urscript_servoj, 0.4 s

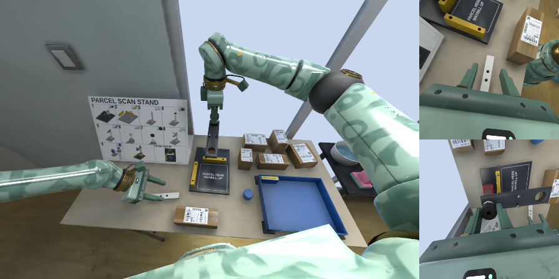R joints 92 24 -80 84 -136 121 119, 526 -112 253, 0 0 -100, -98 20 0, 32. L joints 87 51 -121 112 118 -32 127, 362 125 67, -8 -64 -76, -99 13 0, 49. Torso joints 360. Base. Head -12 49. Camera 135 -15 593, 64 -13 -76, -20 -98 0
servoj([1.6012, 0.4223, -1.3916, 1.4654, -2.3779, 2.1113, 2.0765]) # right
rq_move(180) # right
servoj([1.5100, 0.8920, -2.1085, 1.9472, 2.0548, -0.5599, 2.2093]) # left
rq_move(142) # left
set_torso([0.360])
set_base([0.000, 0.000, 0.0000])
set_head([-0.2033, 0.8637])

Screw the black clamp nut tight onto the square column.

servoj([1.5099, 0.3980, -1.2512, 1.4514, -2.5669, 2.2674, 2.8271]) # right
rq_move(255) # right
servoj([1.5111, 0.8920, -2.1093, 1.9485, 2.0533, -0.5593, 2.2112]) # left
set_base([0.000, 0.000, 0.0004])
